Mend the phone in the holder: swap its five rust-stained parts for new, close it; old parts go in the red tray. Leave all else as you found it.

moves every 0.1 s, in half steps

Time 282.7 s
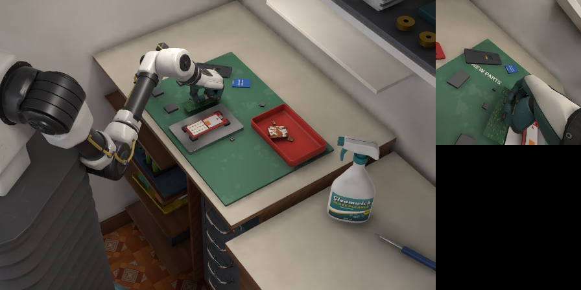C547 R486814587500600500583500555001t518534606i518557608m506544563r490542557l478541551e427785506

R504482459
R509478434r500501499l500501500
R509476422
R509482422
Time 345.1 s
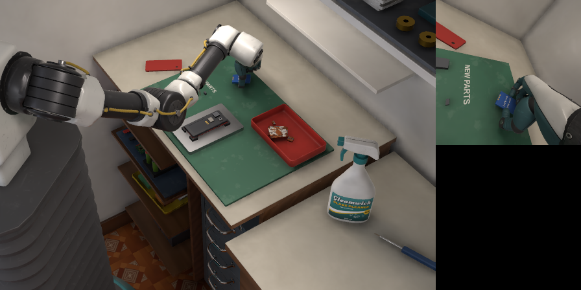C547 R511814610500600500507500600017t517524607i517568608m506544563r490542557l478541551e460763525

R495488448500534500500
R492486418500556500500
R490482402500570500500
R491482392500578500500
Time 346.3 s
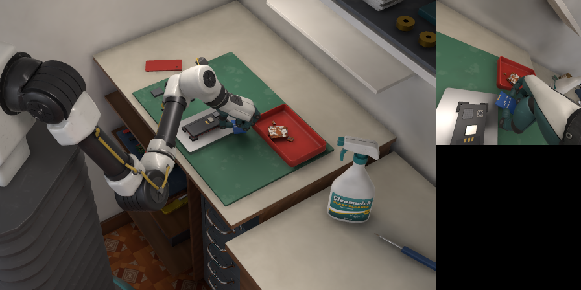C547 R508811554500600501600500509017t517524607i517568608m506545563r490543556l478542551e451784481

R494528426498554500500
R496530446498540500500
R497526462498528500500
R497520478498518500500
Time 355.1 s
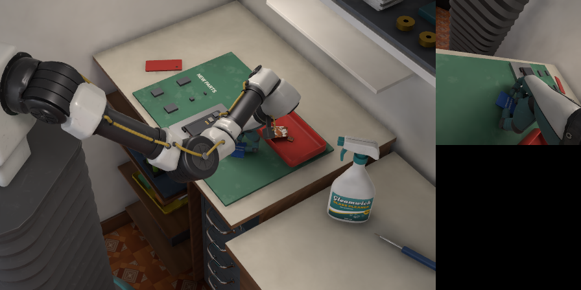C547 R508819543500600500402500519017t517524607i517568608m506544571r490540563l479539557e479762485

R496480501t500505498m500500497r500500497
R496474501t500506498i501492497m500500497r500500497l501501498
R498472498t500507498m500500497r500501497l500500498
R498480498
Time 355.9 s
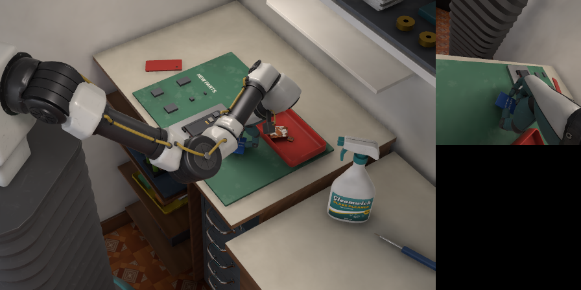C547 R508814544500600500402500520017t517524607i517568608m506544564r490541558l479540552e481760483

R457478526494536501500
R429470542492558503500
R411470553491572505500r499502499l500501499
R405476556491574507500
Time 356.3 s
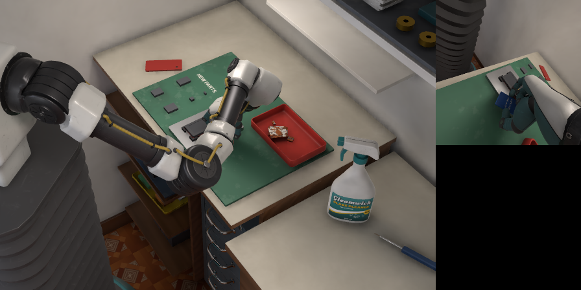C547 R495810552497600495416501555017t517524607i517568608m506545563r490543556l478542551e480760475

R413484553493568507500
R431492542495554507500
R452500529497540507500
R470506518499526504500
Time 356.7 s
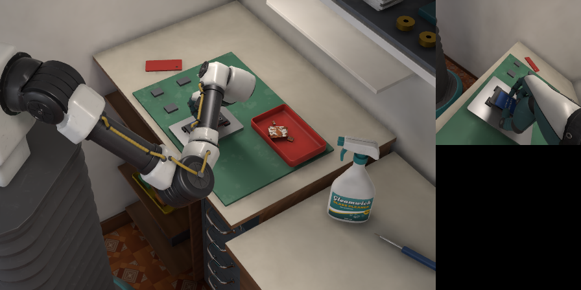C547 R482809559491599493439500579017t517524607i517568608m506545563r490543556l478542551e477764471

R481510511500516502500
R491506505
hold
hold
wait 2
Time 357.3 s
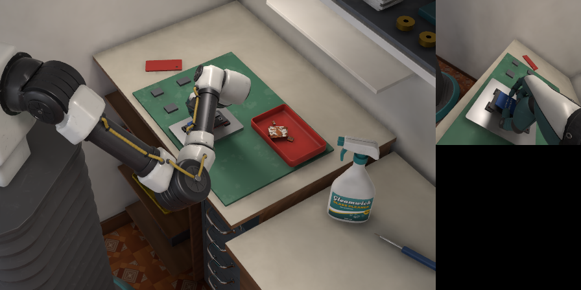C547 R481810560490599494443499582017t517524607i517568608m506545563r490543556l478542551e475766470

R498502502494500503500
R498506502491500507500
R498508502
R498508500496500503500
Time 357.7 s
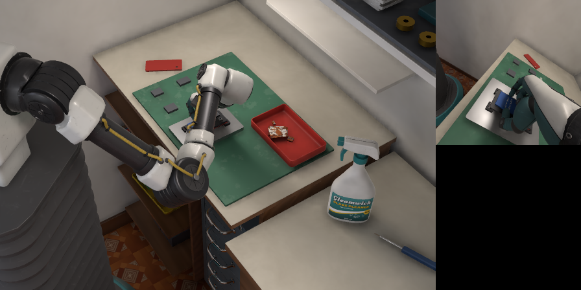C547 R481812560487599490443501582017t517524607i517568608m506545563r490543556l478542551e474768473

hold
R500502498
hold
R502500500
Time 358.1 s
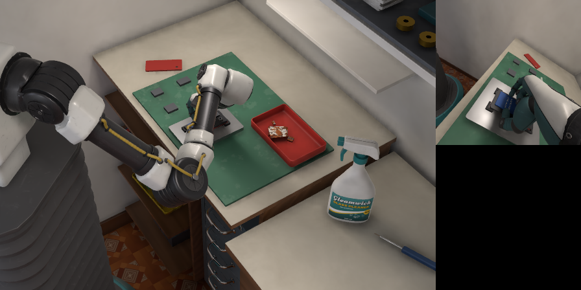C547 R481812560487599490443501582017t517524607i517568608m506545563r490543556l478542551e473768473

R504500499
R506500497
R502498498501500496500
R498498498503500493500
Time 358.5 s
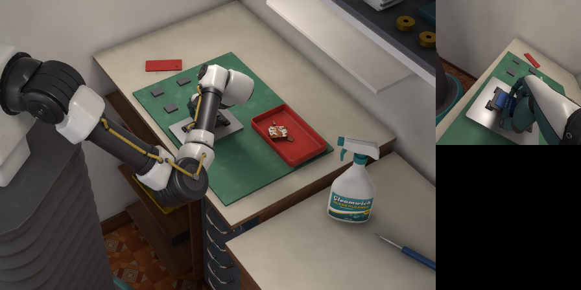C547 R482812560488599490443501582017t517524607i517568608m506545563r490543556l478542551e474768473

hold
R498498500502500498500
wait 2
Rt500504499i501496499
Rt499500500i500499500
Rt500498500i500502500
Rt499496500i499504500
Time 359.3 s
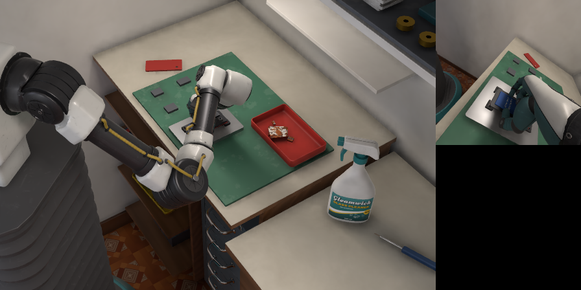C547 R482812560490599491443501582018t517523607i517568608m506545563r490543556l478542551e473768472

Rt500497500
Rm500500501r500499501l500500501
Rm500499505r500498504l501498504
Rt500501499m500500506r500499503l500499503
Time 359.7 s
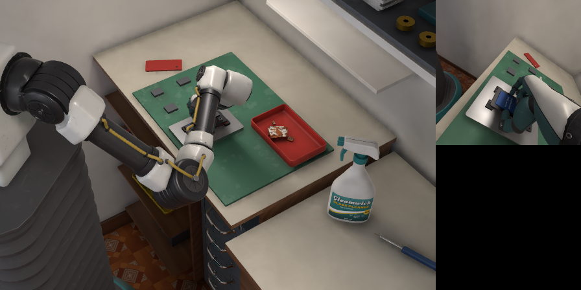C547 R482813560490599491443501582022t517521607i517572608m506545564r490542557l478541552e473768472

R498494500m500500506r501497504l501497503
R498492500m500500505r500499505l501498503
R498484500m500499505l501498503
R498476500r500500504l501500502
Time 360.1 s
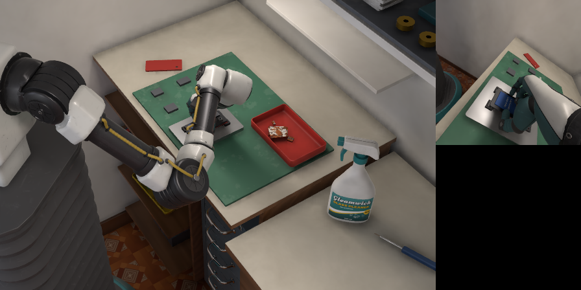C547 R482812560490599491443501582021t517521606i517572608m506544572r490540563l479538556e474767472

R498476500l501500502
Rm500500501r500500502
hold
Rr500500501l500500501
hold
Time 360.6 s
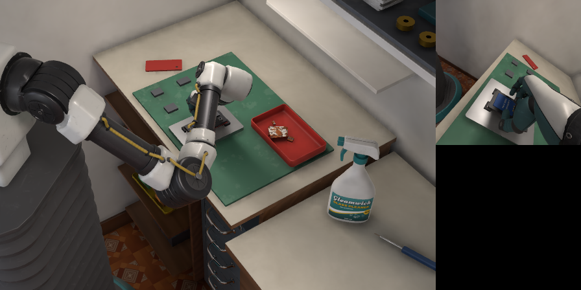C547 R482809560490599491443501582021t517521606i517572608m506544574r490540566l479538559e475766471

Rl500501501
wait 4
R489494522502504498500t499492503i499508502
R480492545502510498500
R468490575502516498500t499494502i499506501
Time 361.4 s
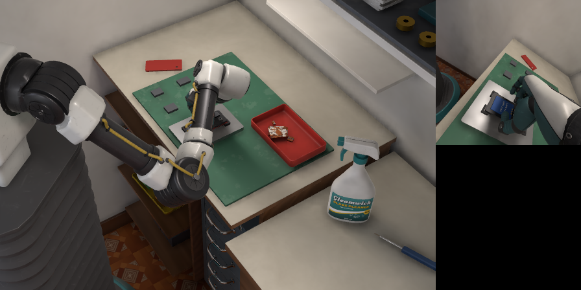C547 R480808563490599492445501583030t516516609i516578610m506544574r490540566l479539559e473769475

R461492594501520496500
R455494607503522493500
R453496610503524493500
R453498610503524493500
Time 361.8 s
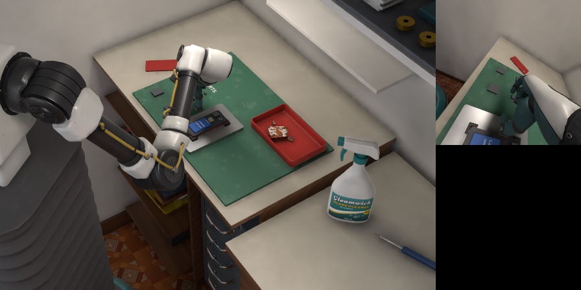C547 R473808582492599495457501590032t516514609i515580610m506544574r490540566l479539559e457780495

R453502610503524493500
R453506608503522493500
R455510607503524493500
R455512607503524493500
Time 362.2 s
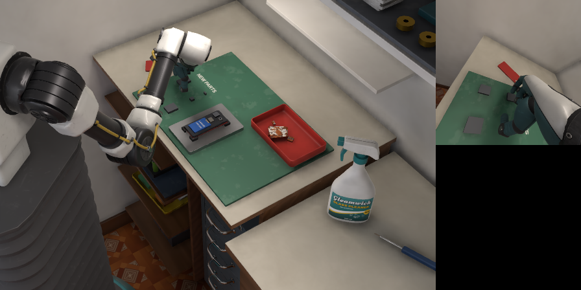C547 R464809603494600497471501596032t515514609i515580610m506544574r490540566l479539559e439781515

R455516607503524492500
R458518601503522492500
R461518592503520493500
R468516575503516493500
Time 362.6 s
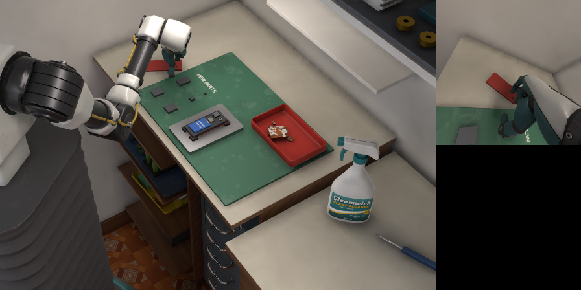C547 R456813623497600498486501599032t515514609i515580610m506544574r490540566l479539559e427775530

R474514560503514495500
R484512541503510495500
R488506530502508498500
R492502515
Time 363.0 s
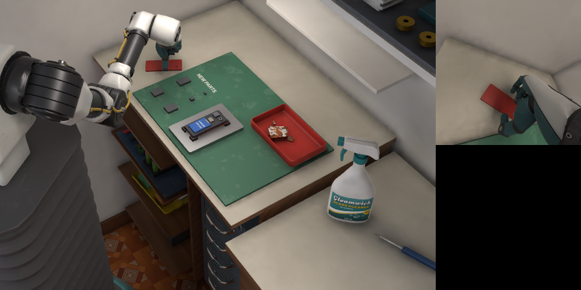C547 R452816633500600500493500600032t515514609i515580610m506544574r490540566l479539559e423770537

R495498507
hold
hold
hold
hold
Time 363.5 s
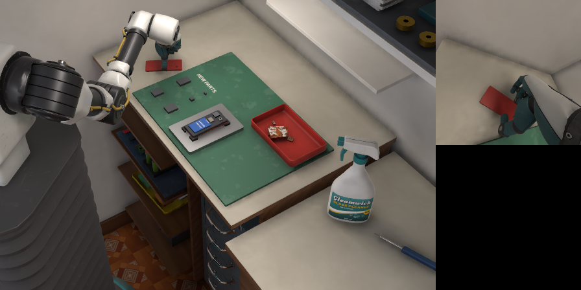C547 R452816634500600500494500600032t515514609i515580610m506544574r490540566l479539559e423769538

hold
R499496496
hold
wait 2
R498508498
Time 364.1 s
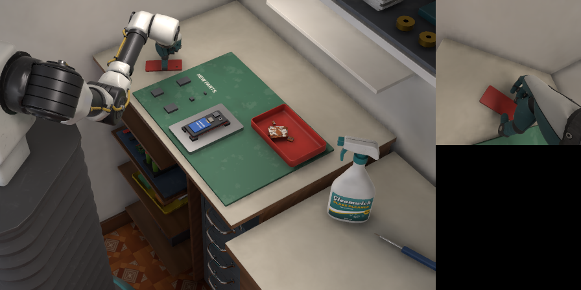C547 R452816633500600500494500600032t515514609i515580610m506544574r490540566l479539559e423770537

R497518496500502500500
R497522496
R498516498
R498512500
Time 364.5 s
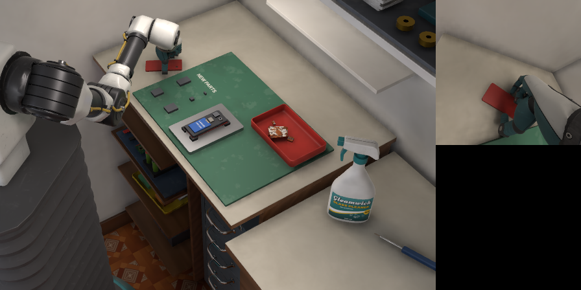C547 R452819633499600500495500600032t515514609i515580610m506544574r490540566l479539559e423770537

R498506500
R498502498
hold
hold
Rt501505498i501495498
